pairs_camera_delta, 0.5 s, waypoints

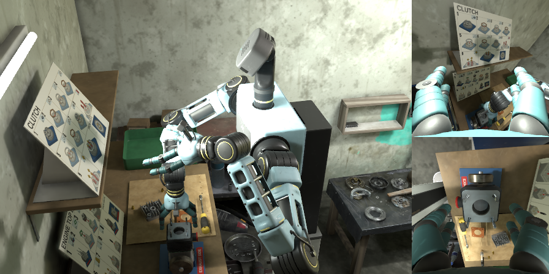R -96 297 1526, 3 83 55, -100 6 -3, 99, tips 19 -58 131, 19 57 131, -19 58 131, -19 -57 132. L -115 33 1165, -81 3 58, 40 -69 60, 112, tips 19 66 131, 19 -66 131, -19 -66 131, -19 66 131. Base. Camera 1305, -3 -83 -55

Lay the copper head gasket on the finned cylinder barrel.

R: position x=+0 y=-63 z=+38 rotation rx=-4.5 ry=-18.8 rz=-1.7 grip=-27 thumb thumb_x=+0 thumb_y=+15 thumb_z=+0 index index_x=+0 index_y=-12 index_z=+0 middle middle_x=+0 middle_y=-12 middle_z=+0 ring ring_x=+0 ring_y=+11 ring_z=+0 | L: position x=+0 y=+0 z=+0 rotation rx=-0.1 ry=+0.0 rz=+0.0 | base forward=+0 left=+0 turn_left=+0.0
